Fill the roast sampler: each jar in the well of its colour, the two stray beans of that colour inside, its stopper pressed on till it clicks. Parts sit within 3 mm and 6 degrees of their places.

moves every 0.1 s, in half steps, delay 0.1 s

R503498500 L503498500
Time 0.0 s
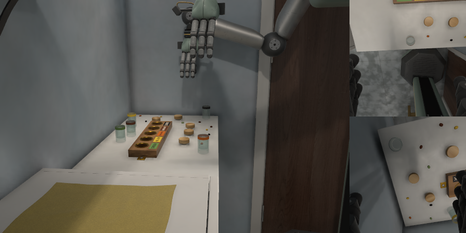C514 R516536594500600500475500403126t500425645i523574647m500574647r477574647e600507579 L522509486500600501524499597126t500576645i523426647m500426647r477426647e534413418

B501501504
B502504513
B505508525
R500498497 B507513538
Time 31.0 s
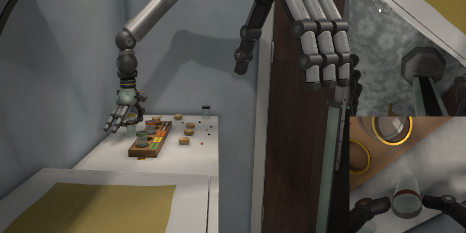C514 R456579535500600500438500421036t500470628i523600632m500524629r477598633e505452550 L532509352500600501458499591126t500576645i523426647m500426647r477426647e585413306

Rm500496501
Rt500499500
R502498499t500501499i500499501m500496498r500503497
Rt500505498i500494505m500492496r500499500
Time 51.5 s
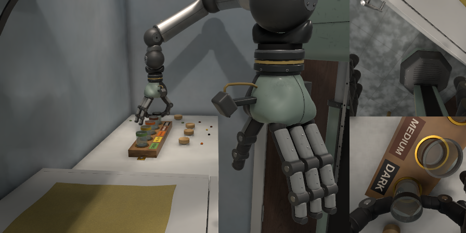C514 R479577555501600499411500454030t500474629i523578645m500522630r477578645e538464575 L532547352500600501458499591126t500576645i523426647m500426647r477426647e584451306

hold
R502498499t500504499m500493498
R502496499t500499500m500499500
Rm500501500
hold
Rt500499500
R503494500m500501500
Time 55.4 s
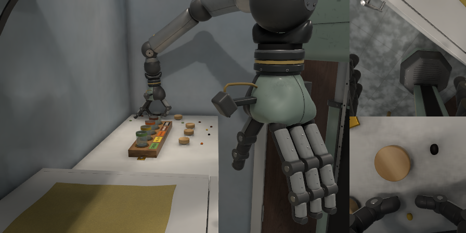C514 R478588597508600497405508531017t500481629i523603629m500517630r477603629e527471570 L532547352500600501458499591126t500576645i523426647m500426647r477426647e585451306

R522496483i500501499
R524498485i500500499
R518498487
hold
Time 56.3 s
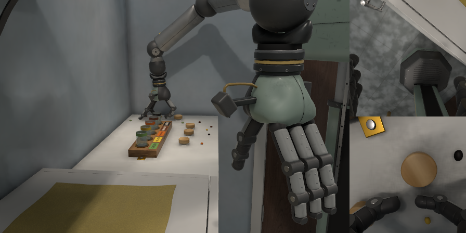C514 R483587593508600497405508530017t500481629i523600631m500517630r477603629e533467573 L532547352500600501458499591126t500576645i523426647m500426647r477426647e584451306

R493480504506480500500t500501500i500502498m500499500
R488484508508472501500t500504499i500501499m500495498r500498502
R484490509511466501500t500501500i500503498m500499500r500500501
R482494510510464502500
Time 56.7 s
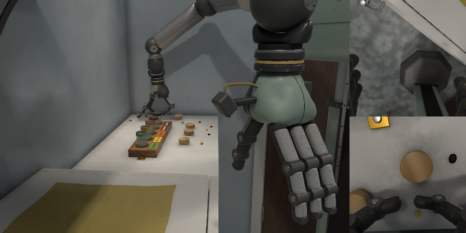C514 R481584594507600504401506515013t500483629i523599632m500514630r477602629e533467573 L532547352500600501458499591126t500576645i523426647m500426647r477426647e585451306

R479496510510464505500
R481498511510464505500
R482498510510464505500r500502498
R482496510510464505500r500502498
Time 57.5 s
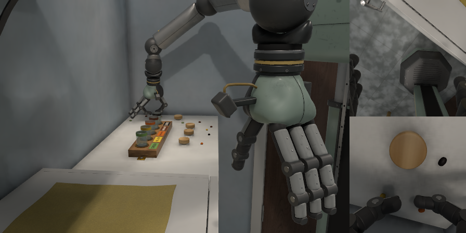C514 R472584600493598518408501461015t500483629i523603629m500515630r477601631e534466573 L532547352500600501458499591126t500576645i523426647m500426647r477426647e585451306

R482496513507464508500
R482498510506464510500
R482498510506464510500
R484498512505464509500
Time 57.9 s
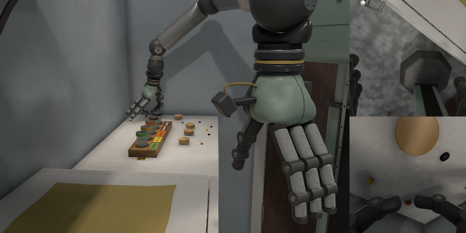C514 R467584602482596520422498438015t500483629i523603629m500515630r477601631e536465574 L532547352500600501458499591126t500576645i523426647m500426647r477426647e585451306

R483498514504466510500
R483496514504466510500
R488496508502472509500
R497498503
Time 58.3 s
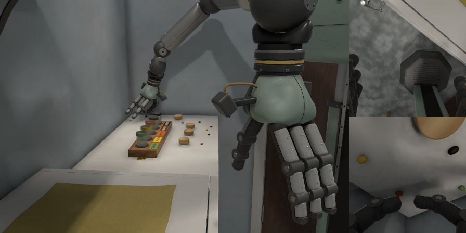C514 R463584605471594516441496420015t500483629i523603629m500515630r477601631e537464574 L532547352500600501458499591126t500576645i523426647m500426647r477426647e585451306

R500498500
hold
hold
hold
R508482493t500499500m500501500
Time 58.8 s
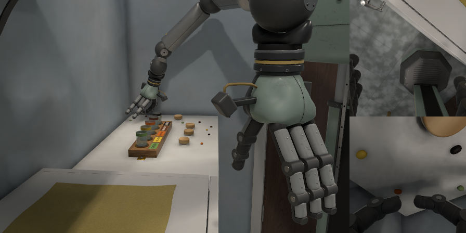C514 R462584605469594516443495418015t500483629i523603629m500515630r477601631e537464574 L532547352500600501458499591126t500576645i523426647m500426647r477426647e585451306

R515468487500502500500e528488510
R520468483499508498500e526490509
R520478483499518496500e511494504
R520486483498528491500e499494498
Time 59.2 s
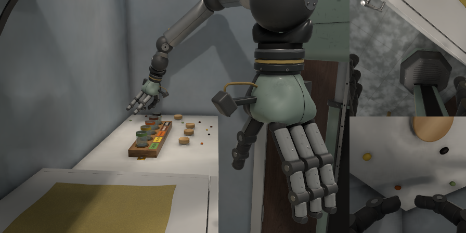C514 R465579603471594516440495421016t500482629i523603629m500516630r477601631e542462576 L532547352500600501458499591126t500576645i523426647m500426647r477426647e585451306

R515486484496534493500e493500498
R517488483495536491500e493506498
R517488483495536491500
R520490483495536491500
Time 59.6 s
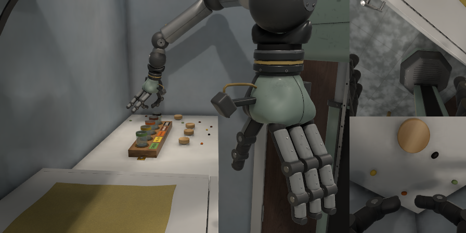C514 R468576599481596520421497438017t500482629i523603629m500516630r477601631e542461576 L532547352500600501458499591126t500576645i523426647m500426647r477426647e584451306

R520490483496536493500
R520490483493536492500
R518492484493536492500
R518492484492536494500
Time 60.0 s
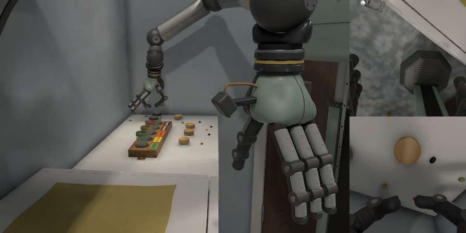C514 R473575596493598519407500462017t500482629i523603629m500516630r477601631e540462575 L532547352500600501458499591126t500576645i523426647m500426647r477426647e585451306

R520492483492536494500
R521492484492536494500
R519494486492536497500
R519494486492536497500
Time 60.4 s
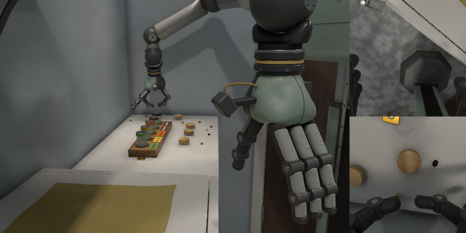C514 R477574592502599514401503489017t500482629i523603629m500516630r477601631e538463575 L532547352500600501458499591126t500576645i523426647m500426647r477426647e585451306

R522494486492536497500
R522494486490534498500
R524494487490536498500
R523494490490536498500
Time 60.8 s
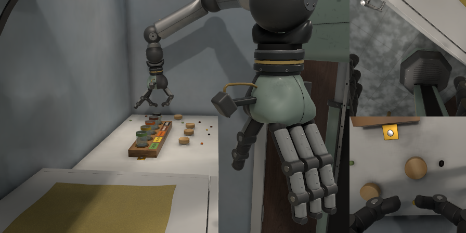C514 R481573589506600506401505516017t500482629i523603629m500516630r477601631e539463575 L532547352500600501458499591126t500576645i523426647m500426647r477426647e585451306

R523494493490534498500
R518498505492530499500
R510502518493522501500
R501514523496512501500
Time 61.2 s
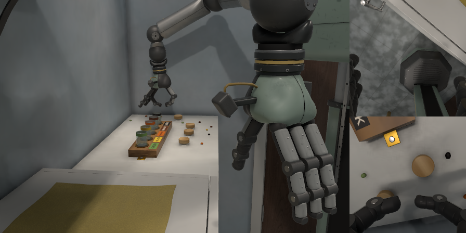C514 R485573589508600498408508538017t500482629i523603629m500516630r477601631e541462576 L532547352500600501458499591126t500576645i523426647m500426647r477426647e585451306

R497522521500504500500
R496516511
hold
hold
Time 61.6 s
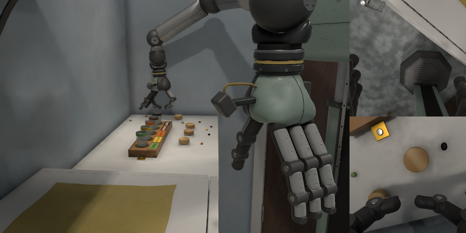C514 R484576593508600496409509542017t500482629i523603629m500516630r477601631e538464575 L532547352500600501458499591126t500576645i523426647m500426647r477426647e585451306

R503496500
R500500500
R490516506
R479532513
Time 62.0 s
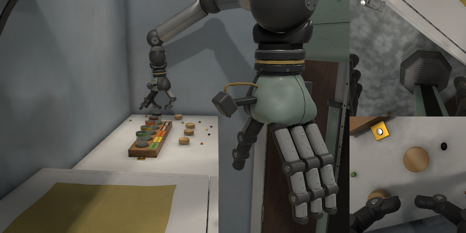C514 R484577593508600496409508542017t500482629i523603629m500516630r477601631e538464575 L532547352500600501458499591126t500576645i523426647m500426647r477426647e585451306

R482540510
R492538507
R500528503
R504516499
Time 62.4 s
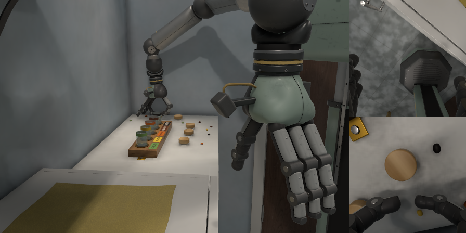C514 R480586595508600496409509542017t500482629i523603629m500516630r477601631e531469572 L532547352500600501458499591126t500576645i523426647m500426647r477426647e585451306

R512506492
R519500486
R522498483r500502498
R524498485
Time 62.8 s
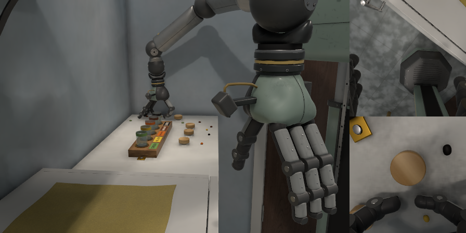C514 R483587593507600497409508542017t500482629i523603629m500516630r477601630e532468572 L532547352500600501458499591126t500576645i523426647m500426647r477426647e585451306

R522498483
R524498485r500502497
R524498482
R522498486r500503497
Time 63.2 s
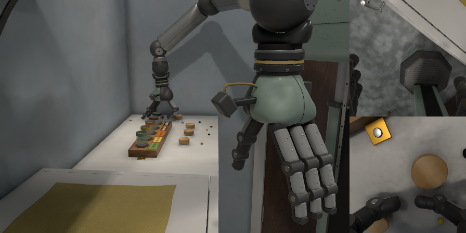C514 R487587590507600497409508542017t500482629i523603629m500516630r477601631e536466574 L532547352500600501458499591126t500576645i523426647m500426647r477426647e585451306

R513498491
Rr500504496
R502498499r500504496
Rr500504495
R502496499r500504495
R497486503503500500500
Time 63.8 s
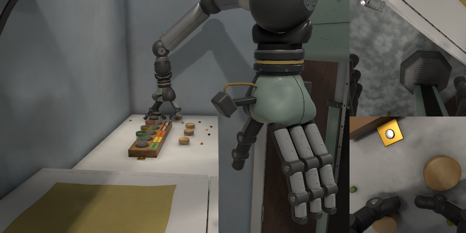C514 R489587588508600497409508542017t500482629i523603629m500516630r477602630e538464575 L532547352500600501458499591126t500576645i523426647m500426647r477426647e584451306

R488478511507500502500r500502497e503506500
R469482525514500504500r500501499
R449490539520502504500
R439494545524502503500
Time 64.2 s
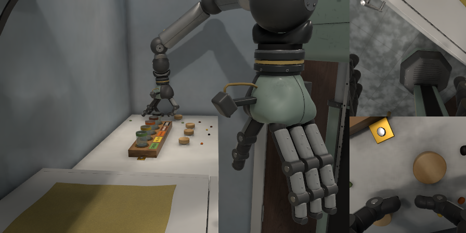C514 R486584592506600502409505542017t500482629i523603629m500516630r477600631e538465575 L532547352500600501458499591126t500576645i523426647m500426647r477426647e585451306

R438498544524500503500
R449498536520500504500r500504497
R469496525515500502500
R486496512r500502498
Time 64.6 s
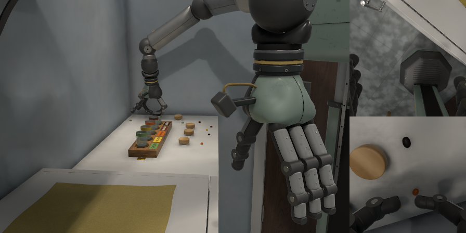C514 R472584601504598518410496543017t500482629i523603629m500516630r477601631e528470571 L532547352500600501458499591126t500576645i523426647m500426647r477426647e585451306

hold
R503498500
hold
hold
R504506499
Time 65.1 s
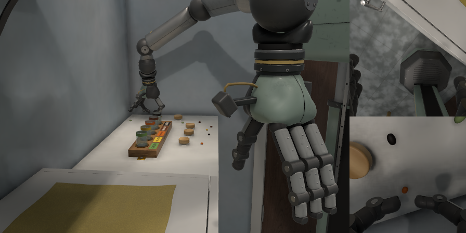C514 R470584603504598521410494543017t500482629i523603629m500516630r477603629e527471570 L532547352500600501458499591126t500576645i523426647m500426647r477426647e585451306

R506514498
R504518499500498500500
R502516499
R502512499
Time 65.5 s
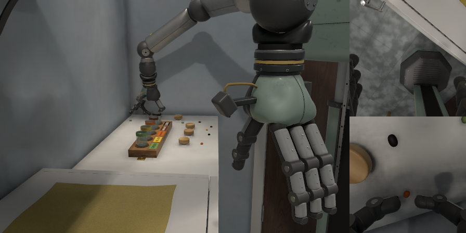C514 R471587603504598521410494542017t500482629i523603629m500516630r477603629e526472569 L532547352500600501458499591126t500576645i523426647m500426647r477426647e585451306

R503508497
hold
R502500499
Rt500501501m500499500
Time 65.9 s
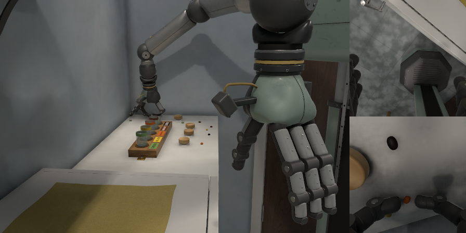C514 R471589603504598521409494542016t500482628i523603629m500516630r477603629e525473568 L532547352500600501458499591126t500576645i523426647m500426647r477426647e585451306

Rt500504501m500495500
hold
Rt500504500m500495500
Rt500503500
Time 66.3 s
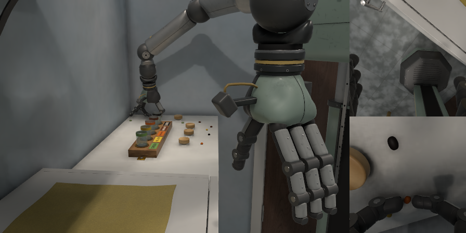C514 R471589603504598521409494542009t500485628i523603629m500512630r477603629e525473568 L532547352500600501458499591126t500576645i523426647m500426647r477426647e584451306

Rt500499500m500499499r500499501
Rt500501500i500496504m500497499r500495504
Ri500494505r500494505
Ri500494505r500494505
Rr500494505
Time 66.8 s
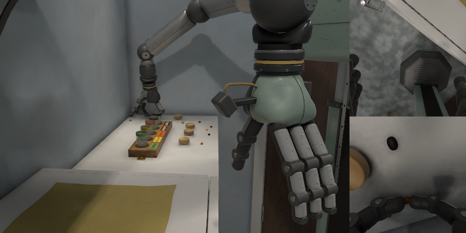C514 R471589603504598521409494542004t500487628i523600632m500509630r477599632e525473568 L532547352500600501458499591126t500576645i523426647m500426647r477426647e584451306

Rt500501500i500495504m500498500r500495504
Rr500497502
Rm500498499
Rt500502500
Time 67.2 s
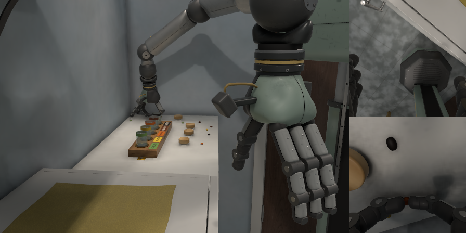C514 R471589603503598521409494542003t500487628i523597634m500508630r477593637e525473569 L532547352500600501458499591126t500576645i523426647m500426647r477426647e585451306

Ri500497502m500498499r500498501
hold
hold
R504496499500500500500i500495503
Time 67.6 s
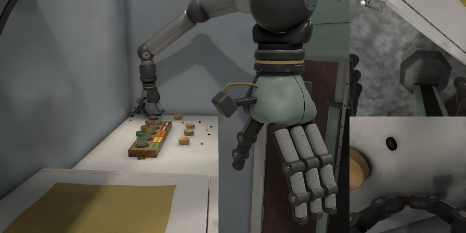C514 R471589603503598521409494542003t500488628i523597634m500508630r477591638e525473569 L532547352500600501458499591126t500576645i523426647m500426647r477426647e585451306

R504490499i500495504
R503486500
R502486499
R502490499
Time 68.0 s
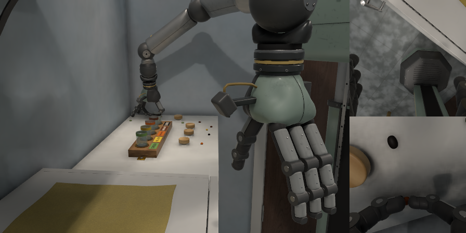C514 R471588603503598521409494542003t500488629i523593637m500508630r477590638e526472569 L532547352500600501458499591126t500576645i523426647m500426647r477426647e585451306

Rt500502499i500501499m500497499
R503496500
hold
Ri500499501
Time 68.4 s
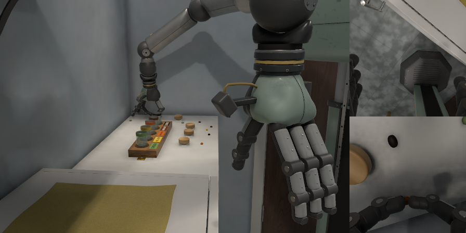C514 R471587603503598521409494542003t500488629i523593637m500508630r477590638e526472569 L532547352500600501458499591126t500576645i523426647m500426647r477426647e585451306

hold
R502494499
R503478497498496501500i500501499r500501499
R503460492498492501500t500501499i500503497m500498498r500502499
